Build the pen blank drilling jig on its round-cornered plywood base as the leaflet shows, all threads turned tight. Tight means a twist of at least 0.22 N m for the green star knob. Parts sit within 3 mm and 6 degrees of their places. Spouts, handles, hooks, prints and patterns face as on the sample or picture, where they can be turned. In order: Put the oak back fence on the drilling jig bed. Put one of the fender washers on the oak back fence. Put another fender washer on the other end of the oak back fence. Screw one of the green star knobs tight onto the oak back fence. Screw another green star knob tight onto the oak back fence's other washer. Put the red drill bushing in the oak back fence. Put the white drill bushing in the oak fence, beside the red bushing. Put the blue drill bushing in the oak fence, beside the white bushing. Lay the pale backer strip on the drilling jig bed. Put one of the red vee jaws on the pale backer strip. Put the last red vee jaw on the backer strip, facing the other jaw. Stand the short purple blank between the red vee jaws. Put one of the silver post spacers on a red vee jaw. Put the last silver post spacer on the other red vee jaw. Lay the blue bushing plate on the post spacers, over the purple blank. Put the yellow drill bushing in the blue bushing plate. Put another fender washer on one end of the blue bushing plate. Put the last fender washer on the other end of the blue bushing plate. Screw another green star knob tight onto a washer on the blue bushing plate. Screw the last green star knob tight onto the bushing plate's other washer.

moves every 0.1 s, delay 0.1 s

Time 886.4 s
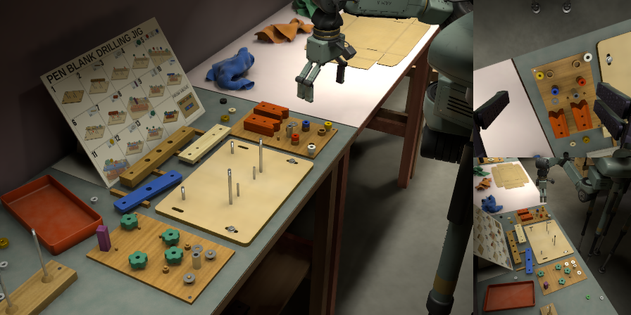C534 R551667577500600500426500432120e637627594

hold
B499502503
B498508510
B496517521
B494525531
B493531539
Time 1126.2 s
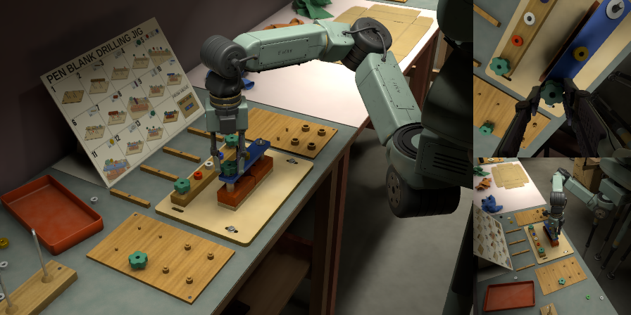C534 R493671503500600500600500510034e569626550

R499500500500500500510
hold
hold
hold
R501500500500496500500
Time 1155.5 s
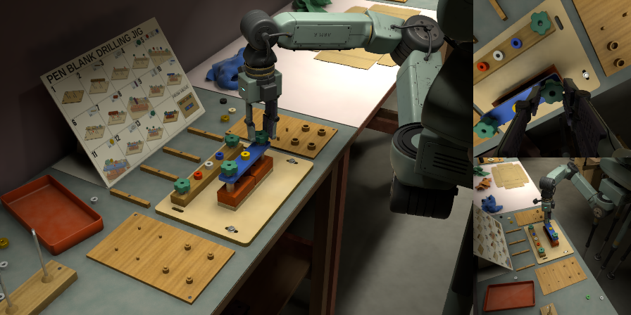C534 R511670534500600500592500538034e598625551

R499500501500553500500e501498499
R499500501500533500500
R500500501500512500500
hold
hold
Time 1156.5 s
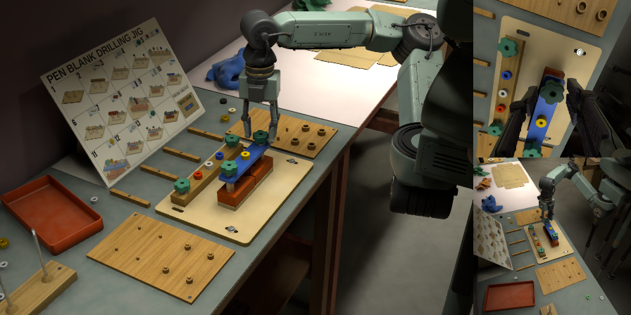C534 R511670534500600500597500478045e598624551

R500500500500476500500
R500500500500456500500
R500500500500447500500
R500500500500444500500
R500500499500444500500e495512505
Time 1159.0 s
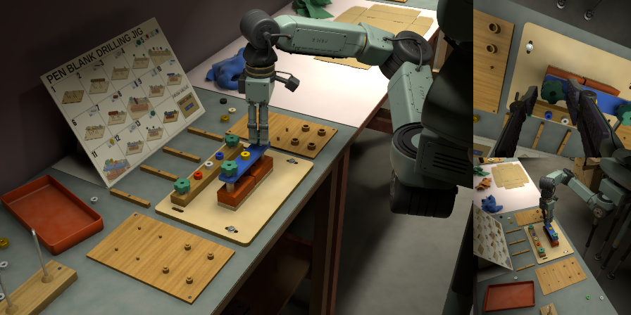C534 R511670534500600500490500400045e594636556

R500500500500488500500
hold
hold
R500500500500501500460
R500500500500501500460
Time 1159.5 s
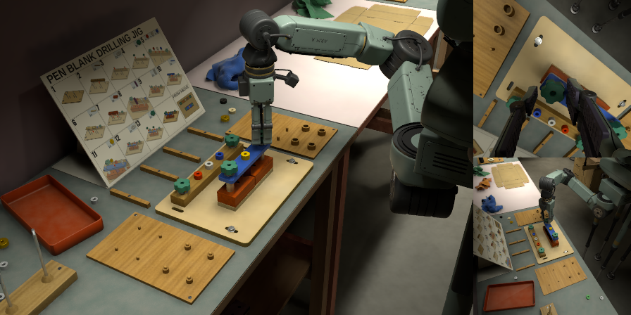C534 R511670534500600500510500400045e594636556

R500500500500500500460
R500500500500500500463
hold
hold
R500500500500504500500
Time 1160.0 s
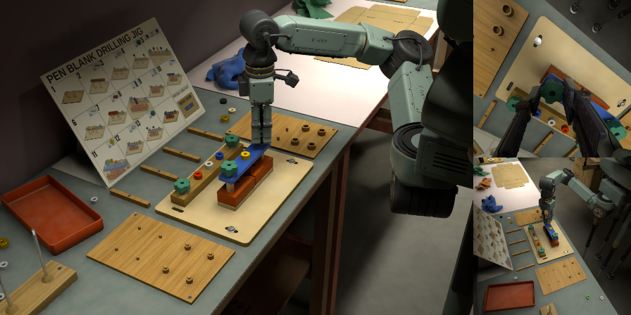C534 R511670534500600500509500400034e594636556

R500500500500523500500
R500500500500544500500e508478491
R501500500500554500500
R501500500500555500500
R501500500500556499500e503488494
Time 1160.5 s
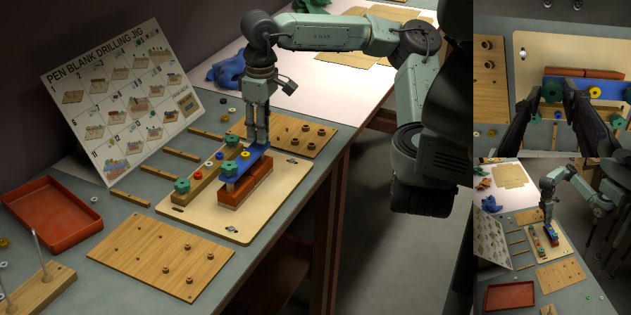C534 R511670534500600500447500415034e597628553

R500500500500555499500e500498499
R500500500500556499500e499501500
R500500499500556500500e499501500
R500500499500557499500e499501501
R500500499500557499500e499500501
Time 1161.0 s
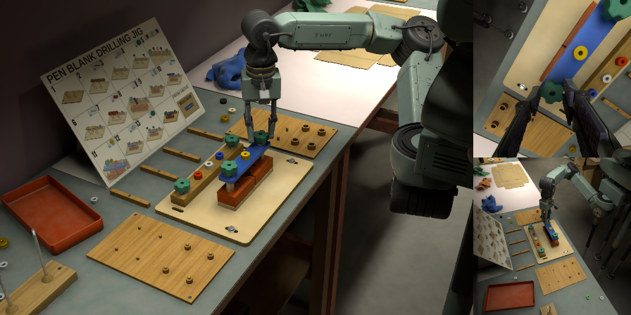C534 R511670534500600500400500503034e598626551

R500500499500556499500e499501501
R499500500500556499500e498500500
R499500500500556499500e499496498
R499500500500557500500e499499500
R499500500500557500500e498503502
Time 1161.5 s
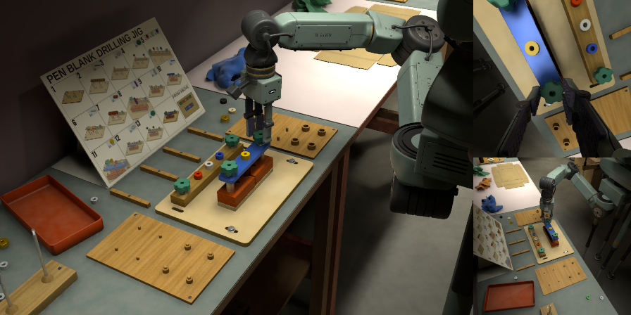C534 R511670534500600500452500588034e598625551

R499500500500556500500e499499500
R499500500500557500500e499500500
R499500500499556500500e500498499
R499500500499557500500e499498499
R499500501500556500500e498503502
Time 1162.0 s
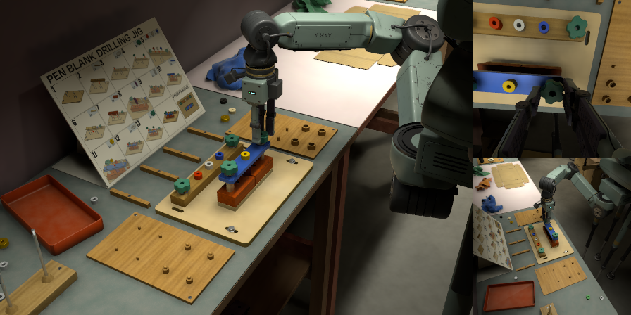C534 R511670534500600500553500585034e598625551

R499500501500556500500e499501500
R499500501500556500500e500499499
R499500501500557500500e499503502
R499500501500552500500e500498499
R499500501500532500500
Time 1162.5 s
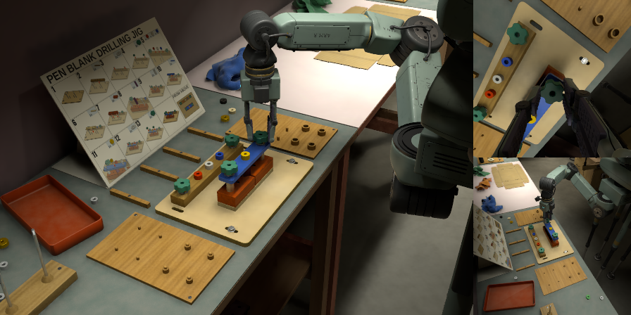C534 R511670534500600500600500498034e598626552

R500500501500513500500
hold
hold
R500500501500500500511
hold
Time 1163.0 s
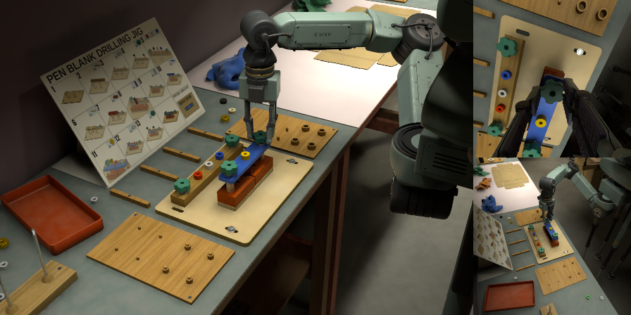C534 R511670534500600500597500478034e598624551

hold
hold
R500500500500496500500
R500500500500476500500
R500500499500455500500
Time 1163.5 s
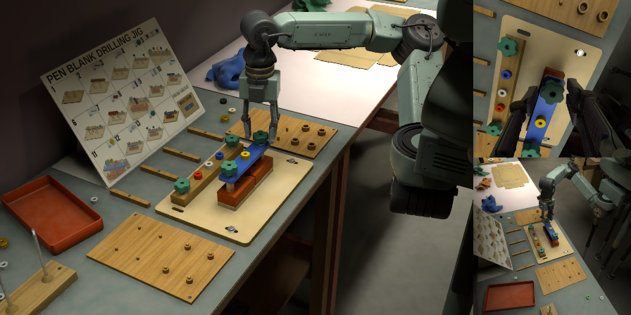C534 R511670534500600500599500484045e598624551

R499500499500446500500
R500500500500445500500
R500500500500444500500e496511505
R500500500500444500500e500501501
R500500500500444500500e500502501
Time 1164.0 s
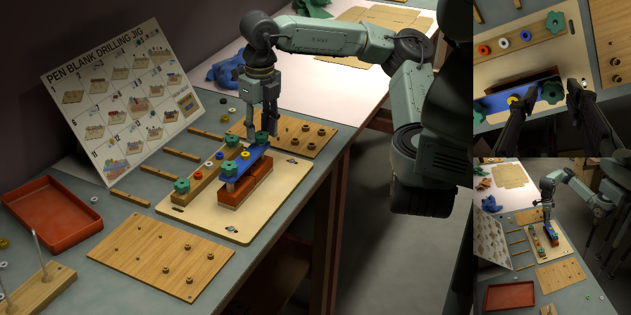C534 R511670534500600500566500575045e595634555

R501500500500444500500e501500500
R500500500500444500500e501500500
R500500500500443500500e501500500
R500500500500444500500e501498499
R501500500500448500500e501500500
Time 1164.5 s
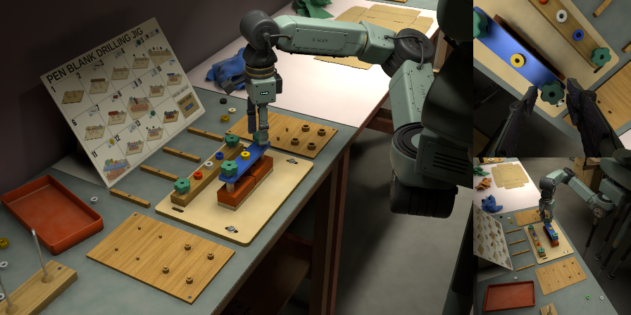C534 R511670534500600500467500595045e595635556

R501500500500468500500
R500500500
R500500500500498500500
hold
hold
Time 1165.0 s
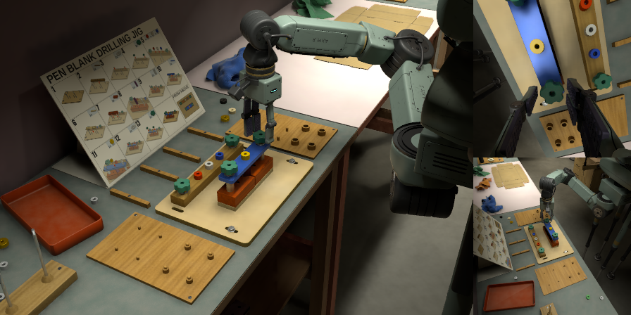C534 R511670534500600500434500575045e595635556

R500500500500501500460
R500500500500501500460
R500500500500500500460
R500500500500500500461
hold
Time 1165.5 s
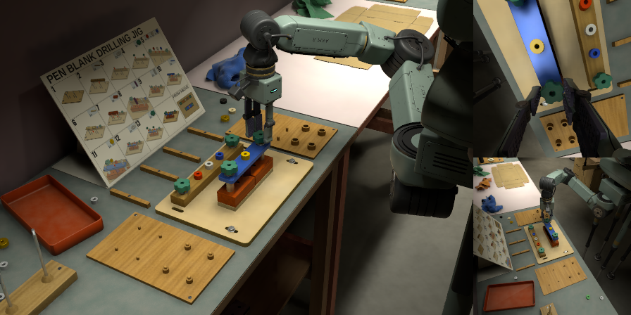C534 R511670534500600500434500575035e595635556

hold
hold
hold
R500500500500503500500
R499500500500522500500
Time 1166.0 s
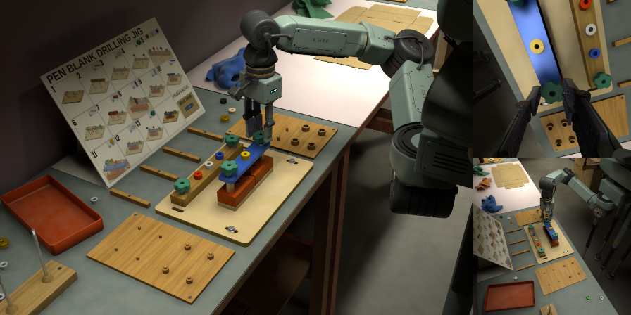C534 R511670534500600500435500576034e595635556

R499500500500542500500
R499500500500553500500
R499500500500554500500
R499500500500553500500e503488494
R499500500500553500500e499504502
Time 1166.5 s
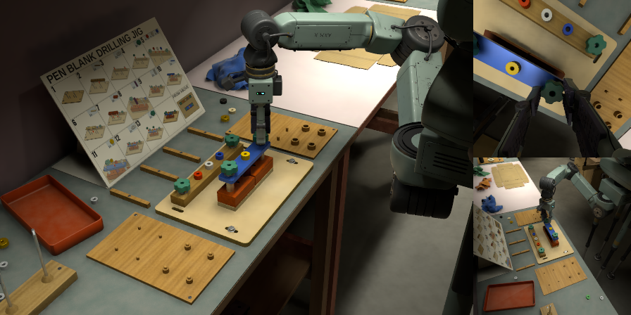C534 R511670534500600500510500599034e598626551

R499501500500554500500e499502501
R499501500500553500500e499499500
R499500501500554500500e499501501
R499500501500553500500e500499499
R499500501500554500500e499501500
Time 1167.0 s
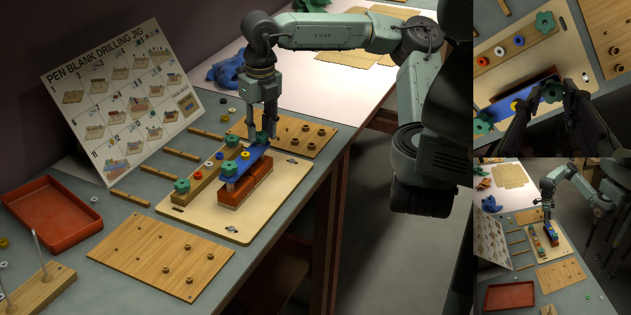C534 R511670534500600500589500545034e598626552

R499500501500550500500e501496498
R499500501500532500500
hold
R500500500500503500500
hold
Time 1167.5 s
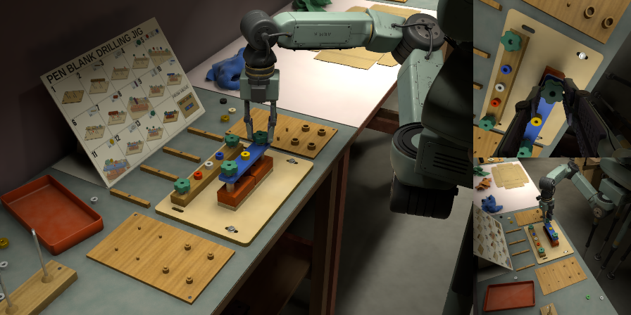C534 R511670534500600500600500490034e598624551

R499500500500502500536
hold
R500500500
hold
hold
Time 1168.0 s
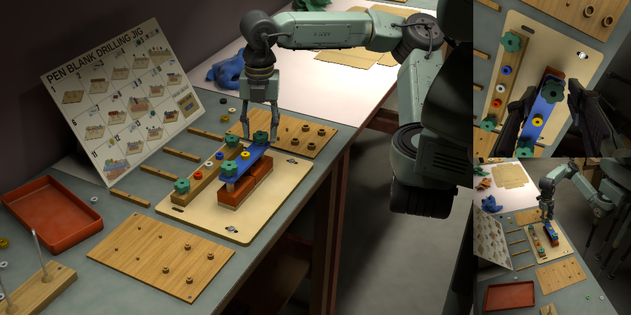C534 R511670534500600500599500488053e598624551

hold
hold
hold
R500499500
R500490500
R500479500
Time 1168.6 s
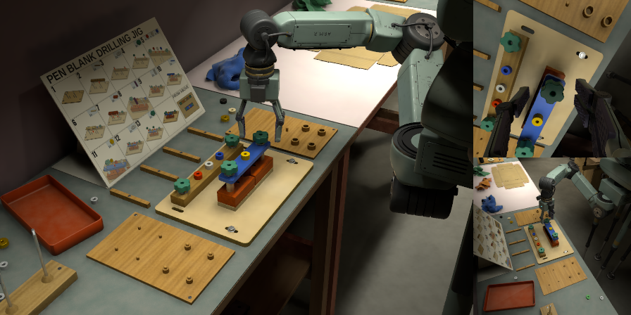C534 R511670534500600500599500488070e598624550

R500468500
R500462500e495488494
R499465500e491496499
R500476500e490504504
R500488500e493505504
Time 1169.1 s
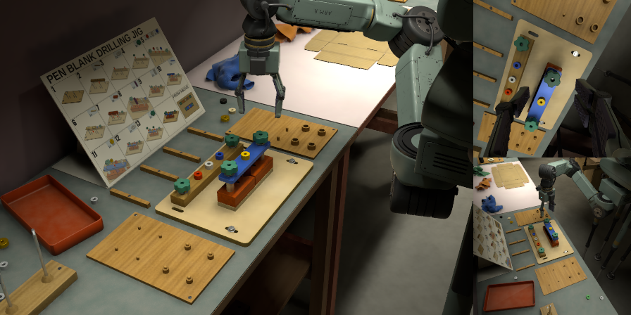C534 R511652534500600500599500488070e596619548

R500497500
hold
hold
hold
hold
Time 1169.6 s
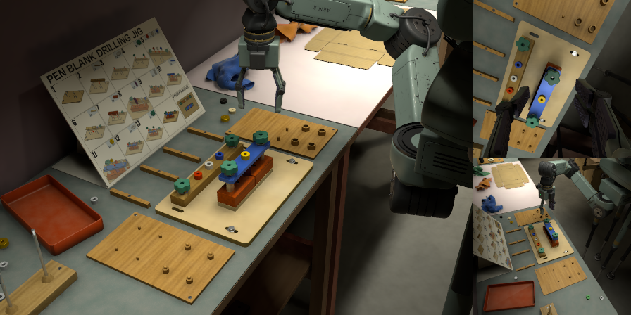C534 R511651534500600500599500488070e594620549

hold
hold
hold
hold
hold
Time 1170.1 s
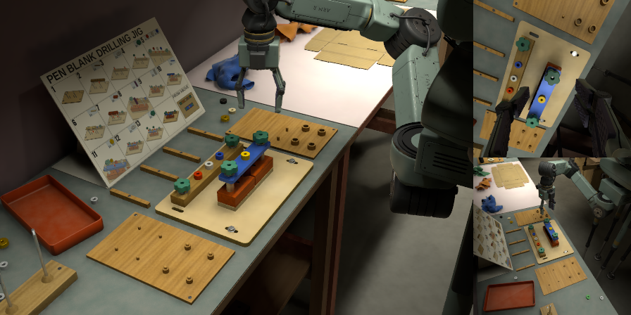C534 R511651534500600500599500488070e594620549

done
